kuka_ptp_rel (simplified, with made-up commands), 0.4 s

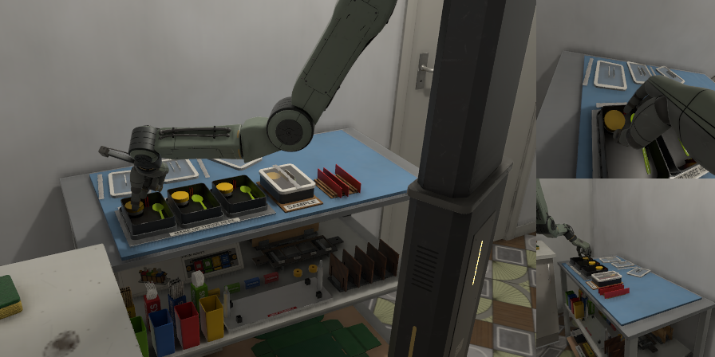R joints -30 20 65 -39 -73 102, 652 193 892, 23 14 -96, 52 -86 0, 26, tips 20 26 149, 20 87 150, 8 54 76, -13 51 67. Torso joints 831. Base. Camera -414 986 1599, 55 -70 -45, -78 -62 1

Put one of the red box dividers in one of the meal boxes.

PTP_REL {A1 -0.03, A2 -0.93, A3 3.40, A4 0.43, A5 -1.95, A6 -1.58}
GRIP(26.9)
SET_thumb({thumb_x 0.0, thumb_y -0.9, thumb_z 0.0})
SET_middle({middle_x 0.0, middle_y -0.7, middle_z 10.3})
SET_ring({ring_x 0.0, ring_y -2.1, ring_z 10.3})
